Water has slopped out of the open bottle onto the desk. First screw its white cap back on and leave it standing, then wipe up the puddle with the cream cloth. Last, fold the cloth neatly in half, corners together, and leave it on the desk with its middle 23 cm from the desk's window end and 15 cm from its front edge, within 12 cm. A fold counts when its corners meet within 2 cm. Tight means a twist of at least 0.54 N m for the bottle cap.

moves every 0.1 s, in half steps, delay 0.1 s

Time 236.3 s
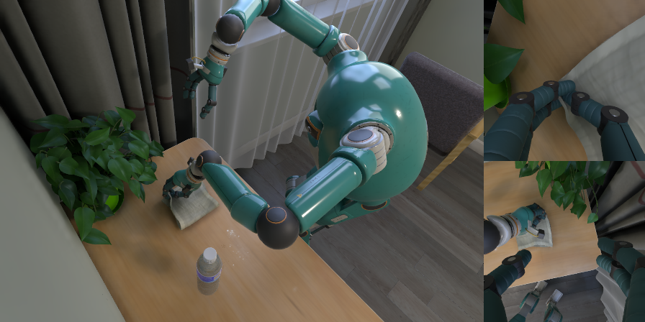C550 R484646422464591478448500585080t500451645i512548647m488547647e532600504 L466715383447585504585553494000t500505645i512504643m488494648e538643323

L494496500t500538502i500456505m500468500
L494496500t500535502m500470500
L494498500t500525498i500478499m500478498
L497502500t500521498
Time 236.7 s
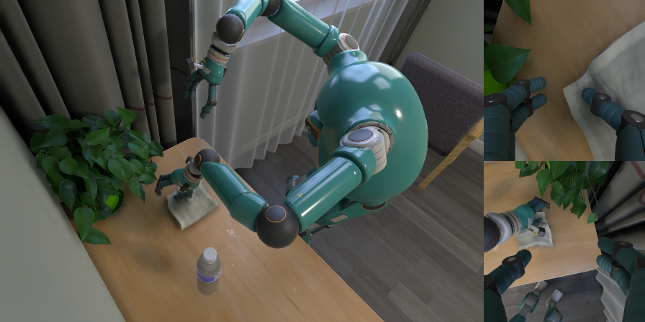C550 R484646422464591478448500585080t500451645i512548647m488547647e532600504 L464713384447585504584553494050t500533646i512465648m488467648e537643323

L497504500t500520498
L497506500t500517499
L498506499t500515499m500499500
L498508499
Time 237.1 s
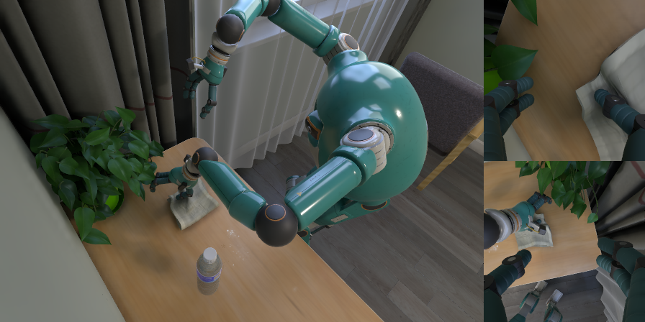C550 R484646422464591478448500585080t500451645i512548647m488547647e532600504 L462712384447585504584553494074t500546644i512455647m488455646e537643324

L498506499t500512500
L500492500t500510500
L504476498500498500500t500508501
L515460497507494498500t500504500
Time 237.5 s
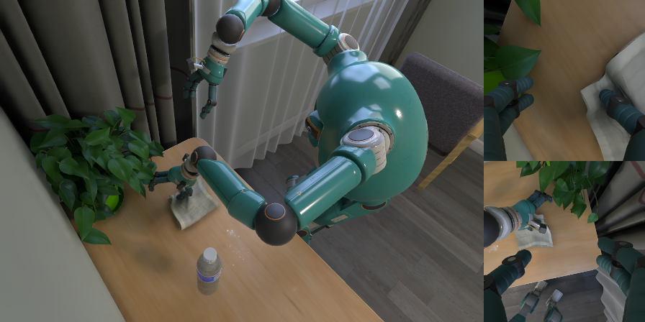C550 R484646422464591478448500585080t500451645i512548647m488547647e532600504 L462711384447585504585553494079t500551644i512455647m488454646e536642324

L529448496515490495500t500496501
L551448493523484488500t500491501
L567454492530476483500t500490501e545460457
L576460491534474482500
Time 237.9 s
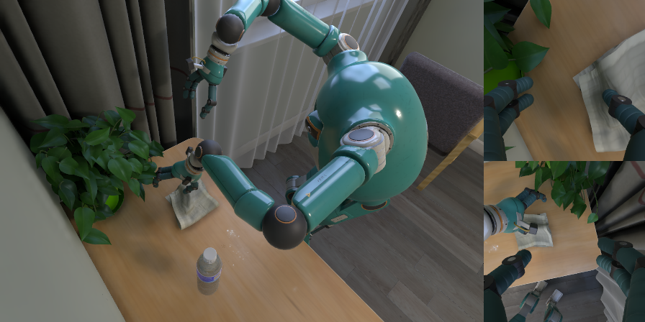C550 R484646422464591478448500585080t500451645i512548647m488547647e532600504 L468701383451587509587549506082t500554645i512455647m488454646e541636319

L572462493531476482500
L555472494524480484500
L537482497518486489500
L520492498
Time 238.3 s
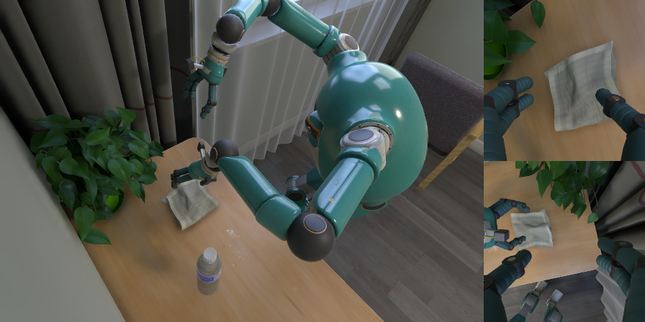C550 R484646422464591478448500585080t500451645i512548647m488547647e532600504 L483693382459589520589534531076t500547646i512455647m488454646e551629311

L506496500503498497500
L500500500
hold
hold
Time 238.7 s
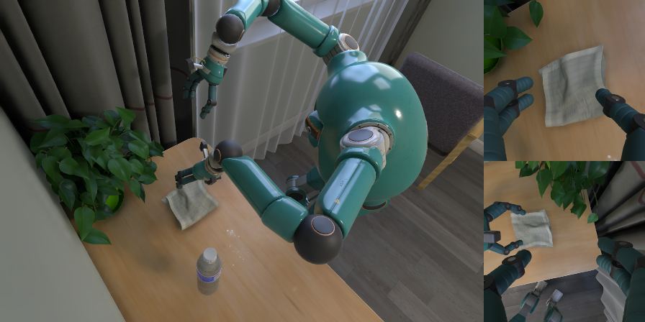C550 R484646422464591478448500585080t500451645i512548647m488547647e532600504 L485692382461589522588530536075t500547646i512455647m488454646e553628310

hold
L493506499501490498500
L484512500501478498500
L476520503503466497500
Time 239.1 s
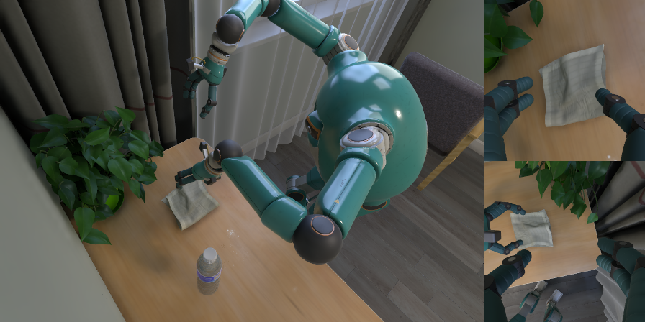C550 R484646422464591478448500585080t500451645i512548647m488547647e532600504 L485692382460589521588530538075t500547646i512455647m488454646e553629310

L468524504503454497500
L463528503504446498500
L463528503504444501500
L463530503503446503500
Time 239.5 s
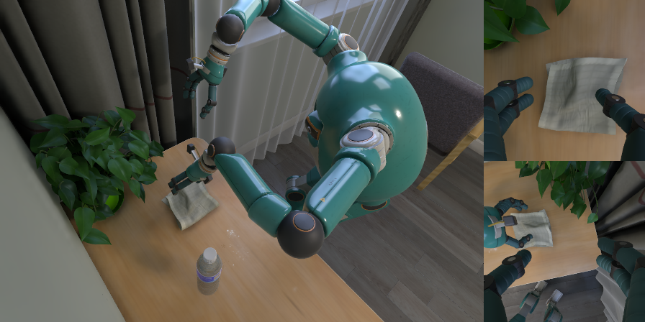C550 R484646422464591478448500585080t500451645i512548647m488547647e532600504 L479697382457590510572527564075t500547646i512455647m488454646e545634315

L466532503505452504500e466526534
L477534502503466503500
L489532501502482501500
L494532498
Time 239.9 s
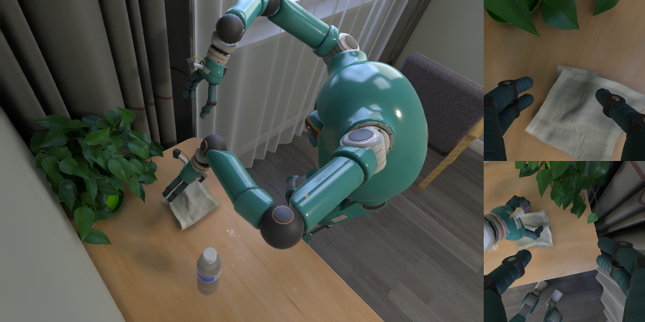C550 R484646422464591478448500585080t500451645i512548647m488547647e532600504 L472704382454589497546527585075t500547646i512455647m488454646e538640321

L494530495502498501500
L494526495
L494524495
L492518494
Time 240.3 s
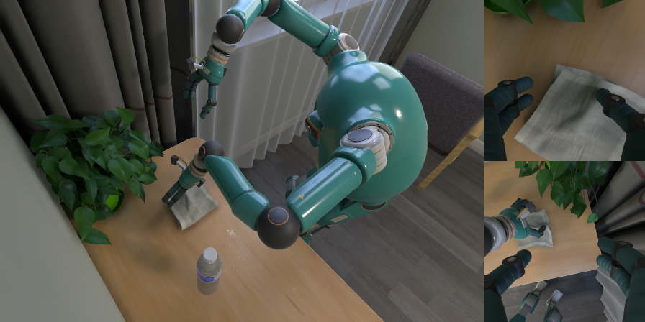C550 R484646422464591478448500585080t500451645i512548647m488547647e532600504 L470711381454588496543526587075t500547646i512455647m488454646e538643322

L494514495
L495508496
L497500497
L500484500
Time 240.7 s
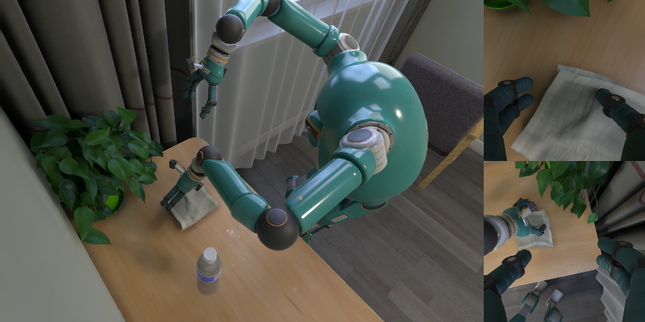C550 R484646422464591478448500585080t500451645i512548647m488547647e532600504 L469714380453588496543527586075t500547646i512455647m488454646e538645322

L502468501
L507452501500502500500
L517442499503506500500
L538438498506510500500
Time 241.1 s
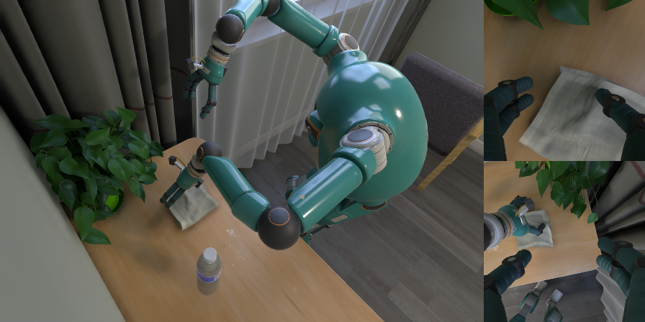C550 R484646422464591478448500585080t500451645i512548647m488547647e532600504 L470707380453588496543526586075t500547646i512455647m488454646e538642322

L554438499507514498500
L558442500508516499500
L555450500508516499500
L545464499507512498500
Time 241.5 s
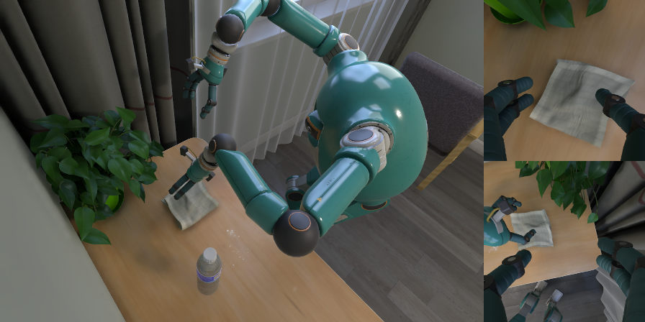C550 R484646422464591478448500585080t500451645i512548647m488547647e532600504 L479694380454588505551522583075t500547646i512455647m488454646e546634314

L531474500506508500500
L516486500
hold
hold
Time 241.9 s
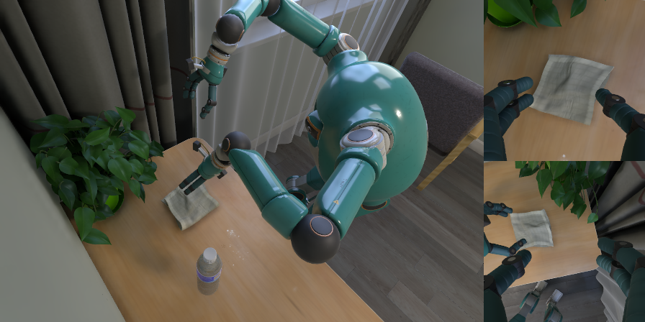C550 R484646422464591478448500585080t500451645i512548647m488547647e532600504 L487688380454588512556519580075t500547646i512455647m488454646e552629310

hold
hold
hold
hold
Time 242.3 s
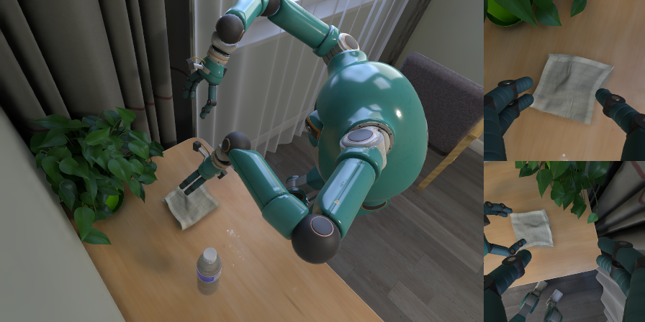C550 R484646422464591478448500585080t500451645i512548647m488547647e532600504 L487688380454588512556518581075t500547646i512455647m488454646e552629310

hold
hold
hold
hold
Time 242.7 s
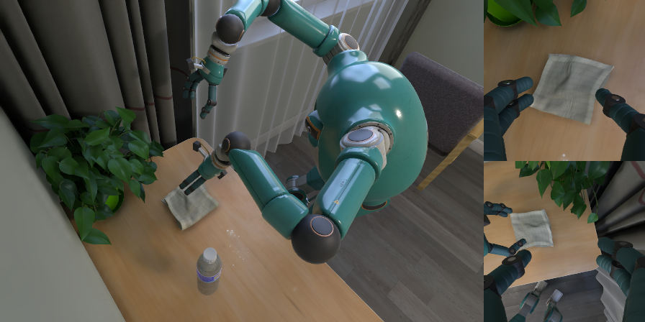C550 R484646422464591478448500585080t500451645i512548647m488547647e532600504 L487688380454588512556518581075t500547646i512455647m488454646e552629310

hold
hold
hold
hold
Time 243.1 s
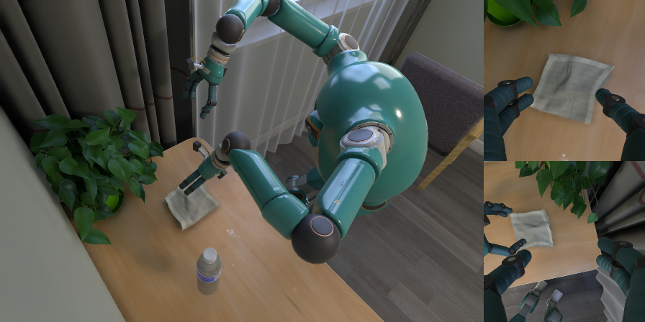C550 R484646422464591478448500585080t500451645i512548647m488547647e532600504 L487688380454588512556518581075t500547646i512455647m488454646e552629310

hold
hold
hold
hold
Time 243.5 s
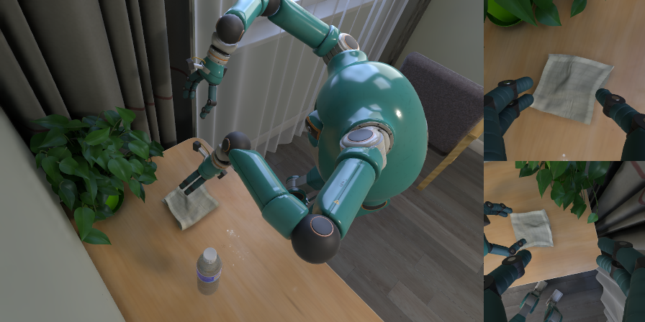C550 R484646422464591478448500585080t500451645i512548647m488547647e532600504 L487688380454588512556518581075t500547646i512455647m488454646e552629310

done
